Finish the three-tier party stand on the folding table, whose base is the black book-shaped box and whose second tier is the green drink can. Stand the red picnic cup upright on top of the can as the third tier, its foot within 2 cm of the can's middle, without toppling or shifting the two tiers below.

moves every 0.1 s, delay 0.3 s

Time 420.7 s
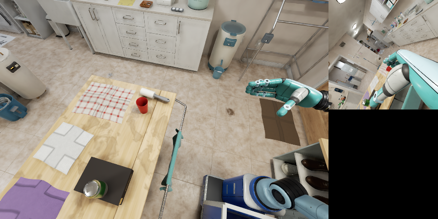C558 R587596321406511469470513595114t518487647i525624648m505625649r485625645l467623622e682610207

hold
R497500501t500503501i500496501m500496500r500496500l500497501
R492501503500501499500t500507501i500493501m500493500r500493500l500495503
R482503507500503498500t500510501i500490500m500490500r500490500l500493504
R471506511500505496500t500505500i500496500m500495500r500495500l500494503
R458510516501508494500t500504500i500497500m500495500r500495500l500498501
R448514519501510493500t500499500m500499500r500496500l500499501
R442518522501511492500t500512502i500493501m500497500
R439521522501511492500t500501500i500500499r500499500
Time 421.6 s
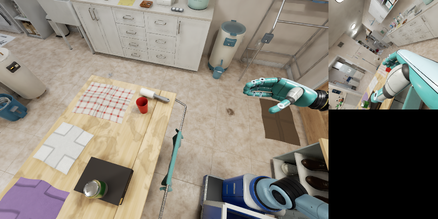C558 R581597324405514472473514595101t518496648i525615649m505615649r485616645l467613627e686608213

R439522522501511492500t500503500i500499500
R440522521501511492500t500517500i500492501m500494500
R443522520501511493500t500498499i500499500m500499500
R447522518501510493500t500506500i500496500m500497500
R450522517502509494500t500489499i500505499m500502500
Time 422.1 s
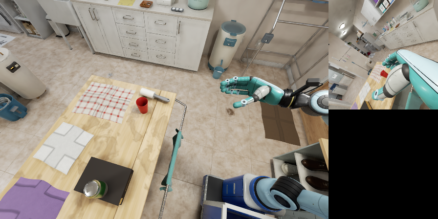C558 R558606333404526485489515598093t518501649i525612649m505612649r485612645l467614627e687602231

R451522516502509494500
R452523516501509494500m500502500
R451526517501509494500e460503532
R448529519501510493500
R445532520501511493500
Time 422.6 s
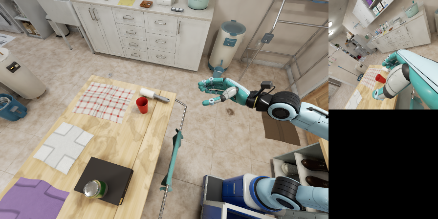C558 R538615341407535499504514599092t518501648i525611649m505611649r485612645l467614627e676598246

R443534521501512492500
R443535521501512493500
R444537521502512492500
R445539521502511492500
R445540520501511492500
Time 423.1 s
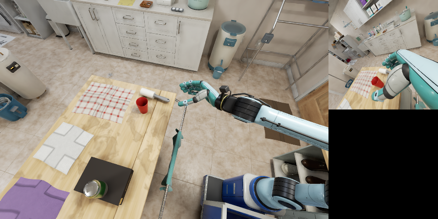C558 R516628350412545512519512597094t518500648i525611649m505611649r485612645l467614627e655601260

R446541520501511492500
R447543520501511492500
R449544520501511492500
R451545520501511493500
R456543518501510493500
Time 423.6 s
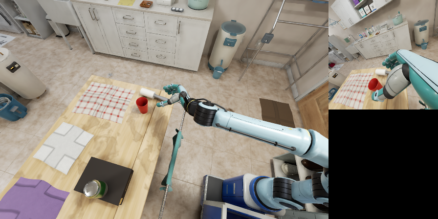C558 R495644359421555525535507593094t518500648i525611649m505611649r485612645l467614627e628610270

R464538514501509494500
R474531511501507495500
R483522508501505497500
R489515505
R493509503501502499500
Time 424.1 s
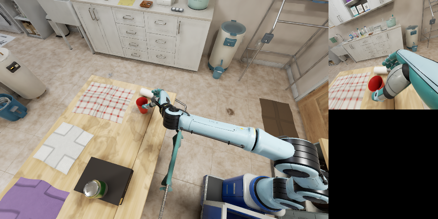C558 R477662367431563536548502588094t518500648i525611649m505611649r485612645l467614627e604623278

hold
hold
hold
hold
R498505502
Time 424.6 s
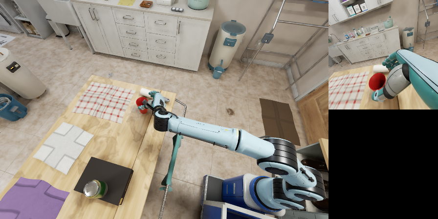C558 R473667368434564540552500586094t518500648i525611649m505611649r485612645l467614627e599626279

R495511503
R490523507
R486533509
R485537510
R486534509
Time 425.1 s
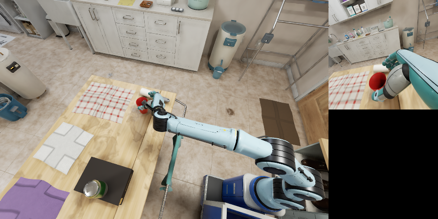C558 R472670369434564540552500586094t518500648i525611649m505611649r485612645l467614627e597628280

R489525507
R492518505
R495512503
hold
hold
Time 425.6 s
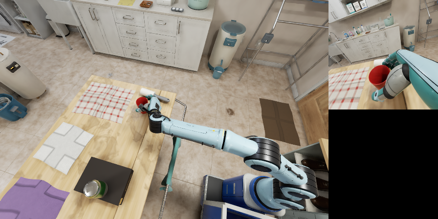C558 R467682373435564540552500586094t518500648i525611649m505611649r485612645l467614627e591635283

hold
Ri500499500m500498500r500498500l501490503
Rt500504500i500495500m500495500r500495500l501487503
Rt500507500i500492500m500492500r500492500l500485502
Rt500510500i500490500m500490500r500490500l500494500
Rt500510500i500490500m500489500r500489500l500496500
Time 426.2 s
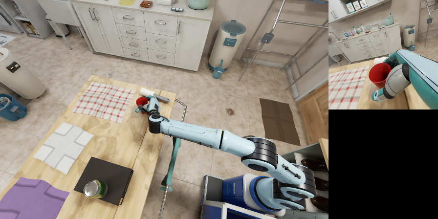C558 R466684373434564540552500586093t518500648i525611649m505610649r485611645l467608629e590636283

Rt500510500i500489500m500489500r500489500l500497500
Rt500510500i500495500m500495500r500495500l500497500
Rt500503500i500496500m500496500r500496500
Rt500501500i500498500m500500499r500496500l500497500
Rt500505499i500495499m500498499l500498500
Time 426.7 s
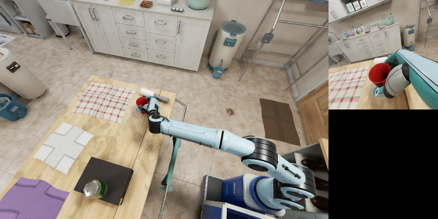C558 R466684373434564540552500586064t518513648i525596649m505595649r485596645l467596630e590636283

Rt501511499i500494499r500497500
Rm500498500
Rt501512499i500492500m500495500r500497500l500498500
Rr500497500l500497500
Rr500497500l500497500
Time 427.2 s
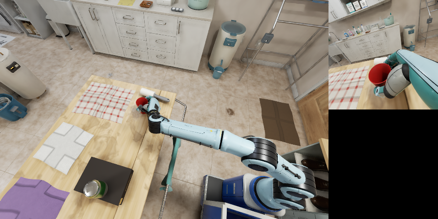C558 R466684373434564540552500586062t518515648i525595649m505594649r485591645l467593630e590636283

Rt500512499
hold
R500497499
R500491499
R500480497
R500466494500499500500
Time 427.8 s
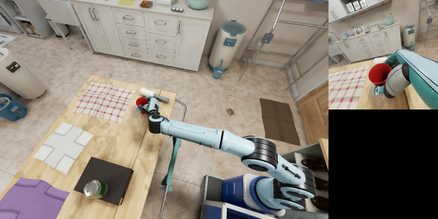C558 R466684373434564540552500586061t518515648i525594650m505593649r485587645l467590630e590636283

R500454486500497500500
R501444477500495500500
R501442466500494500500
R500443457500493500500
R499449450500491500500
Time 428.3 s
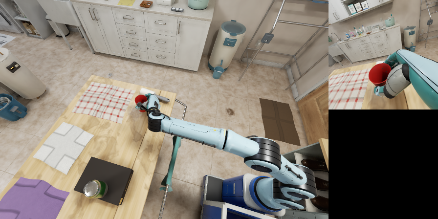C558 R466671369434564538549500587061t518515648i525594650m505593649r485587645l467590630e593632281

R499454444500490500500
R498459440500490500500
R497463437500489500500
R496468435499489500500
R495471434499489500500
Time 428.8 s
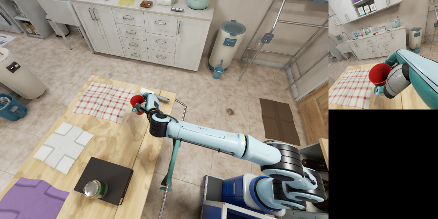C558 R465650349429564530539499592061t518515648i525594650m505593649r485587645l467590630e601622272

R494474432499488500500
R492478432500488500500
R490480431500488500500
R488483431500489500500t502512499i499492499
R487485430500489500500
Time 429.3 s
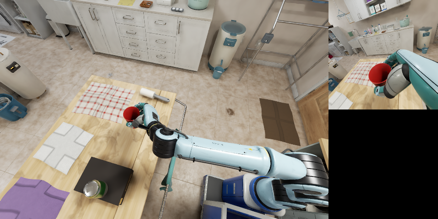C558 R463639322426564519525500597061t518515648i525594650m505593649r485587645l467590630e607616262

R485487430500490500500
R482489431499490500500
R479491433499491500500
R478494440499492500500
R480495449500494500500
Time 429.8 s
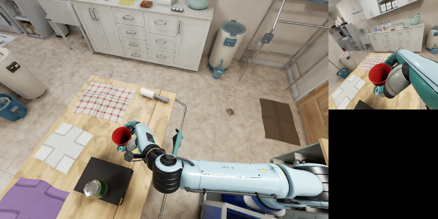C558 R457633294424564509511499599061t519515648i525594649m505593649r485587645l467590630e608615254

R483497461500496500500t500513499
R487498472500497500500
R491499482
R495500490
R497501495
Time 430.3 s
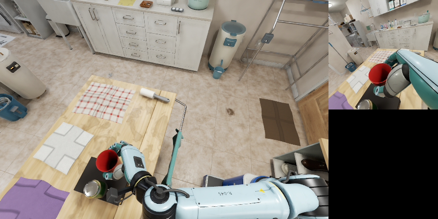C558 R450631274424565503503500600061t519515648i525594649m505593649r485587645l467590630e602618248

hold
hold
R500499500
hold
Rt499512499i500492499
R500500499
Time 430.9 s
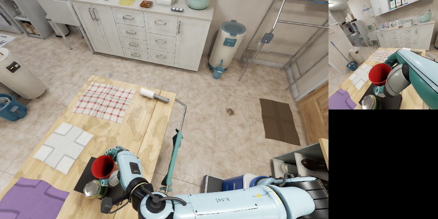C558 R448631271424564502502500600061t519515648i525594649m505593649r485587645l467590630e600619247

R496499497
R491499493
R482499487
R474499481
R467499476
R463501474
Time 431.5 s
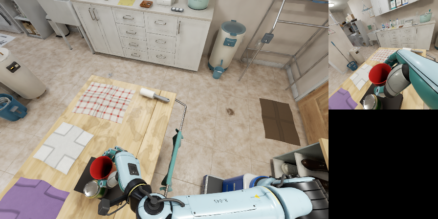C558 R446631269424565502502500600061t517515648i525594649m505593649r485587645l467590630e597621246

R465503475
R469506478
R476510483
R482514487
R489516492
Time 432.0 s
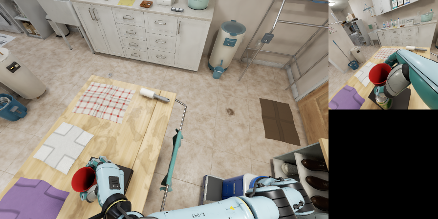C558 R432631260424565502502500600061t517515648i525594649m505593649r485587645l467590630e579636241

R494514495
R498512498
R499510499
R500506500
R500504500
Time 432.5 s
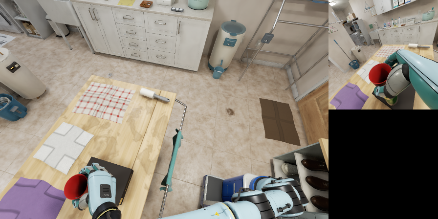C558 R427637256424565502502500600061t517515648i525594649m505593649r485587645l467590630e574642239

Rt501513499
hold
hold
hold
Rt500506500i500496500m500498500
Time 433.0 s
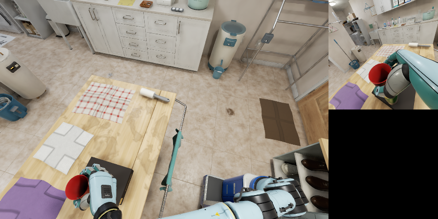C558 R427639256423564502502500600061t518515648i525594649m505593649r485587645l467590630e575641239

Rt499500500i499500500m500499500
Rt500499500i500501500m500501500r500501500l500501500
Rm500501500
Rt500499500i500501500m500502500r500502500l500502500
Ri500501500r500502500l500502500
Rt500495500i500505500m500505500r500506500l500506500
Rt500494500i500507500m500508500r500511500l500510500
Rt500496500r500513500l500513500
Rt500499500
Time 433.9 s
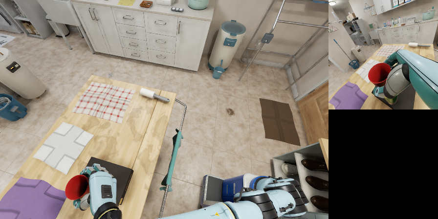C558 R427639256424564502502500600066t518512648i525596649m505595649r485589645l467592630e575641239

Rl500503500
Rt500501500l501500500
R502499500t500497500i500504500m500504500r500504500l500503499
R504497500t500493500i500507500m500507500r500508500l500506498
R508493500t500490500i500510500m500510500r500510500l499509497
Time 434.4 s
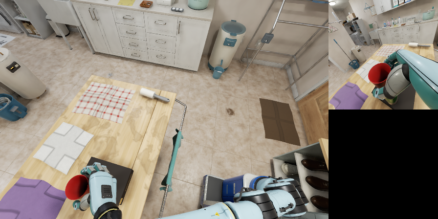C558 R427639256424564502502500600077t518508648i525603649m505603649r485603645l467605630e575641239

R514487499t500489500i500511500m500511500r500511500l500509496
R520481499t500489500i500511500m500511500r500511500l500509496
R527474499t500490499i500510499m500511500r500510500l500509496
R534469500t500493499i500506499r500508500l499508496
R541463500i500503499
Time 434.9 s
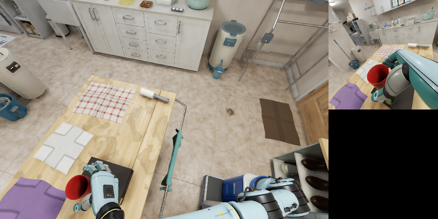C558 R431636256423564502502500600106t518494648i525618650m505617649r485618645l467615626e579637239

R545459499
R548457499
R544461499
R537466499
R526476499
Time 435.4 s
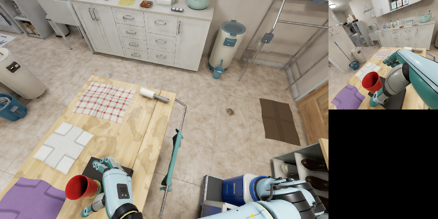C558 R447621256423564502502500600114t518487647i525622649m505624649r485626645l466623622e594623240

R516486499
R508492500
hold
hold
R501499500
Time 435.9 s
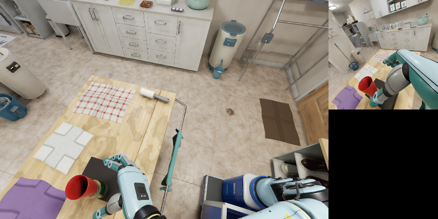C558 R457612256423564502502500600114t518487647i525622649m505624649r485626645l466623622e604617241

hold
hold
hold
hold
hold
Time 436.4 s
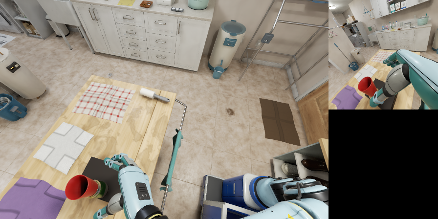C558 R457611256424564502502500600114t518487647i525622649m505624649r485626645l466623622e604617241

hold
hold
hold
hold
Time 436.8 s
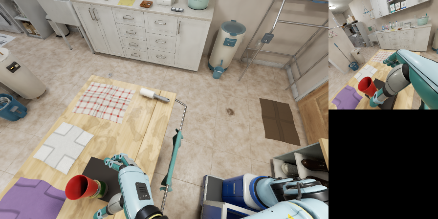C558 R457611256424564502502500600114t518487647i525622649m505624649r485626645l466623622e604617241

hold
hold
hold
hold
hold
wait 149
done
